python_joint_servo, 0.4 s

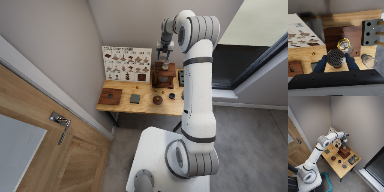R joints -19 46 72 0 61 8, 682 218 281, 0 0 -100, 20 -98 0, 54. Torso joints 548. Camera -11 169 844, 50 14 -86, 27 -96 0
arm.servo_j([-0.337, 0.806, 1.264, 0.003, 1.069, 0.138])
arm.gripper.move(0.054)
torso.move(0.548)

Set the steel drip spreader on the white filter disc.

arm.servo_j([-0.283, 0.831, 1.238, 0.001, 1.069, 0.089])
arm.gripper.move(0.052)
